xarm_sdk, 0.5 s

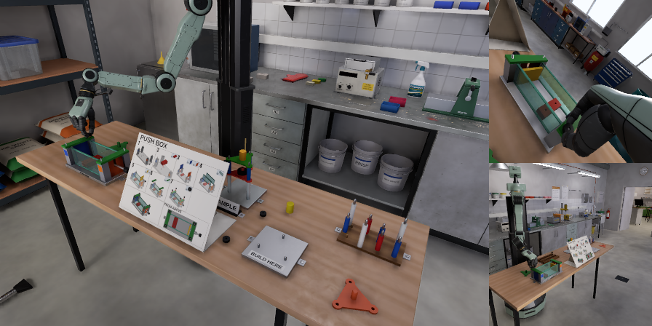R 671 -3 128, -1 0 -100, 70 72 -1, 7, tips 18 37 148, 21 74 149, 9 52 78, -14 50 69. Base. Camera 735 1510 734, -46 -74 -49, -86 52 2
arm.set_servo_cartesian([670.8, -2.9, 127.9, -179.7, -0.3, 135.9])
arm.set_gripper_position(50)
arm.move_thumb(17.8, 37.4, 147.7)
arm.move_index(21.1, 74.0, 149.1)
arm.move_middle(8.6, 52.4, 77.5)
arm.move_ring(-13.7, 50.3, 68.9)
base.move(0.0, 0.0, 0.0)

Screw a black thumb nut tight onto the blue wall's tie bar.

arm.set_servo_cartesian([671.5, -3.7, 128.8, -180.1, 0.2, 99.1])
arm.set_gripper_position(0)
arm.move_thumb(24.3, 57.6, 141.4)
arm.move_index(24.1, 55.2, 142.5)
arm.move_middle(8.6, 53.4, 76.4)
arm.move_ring(-13.7, 51.5, 67.5)
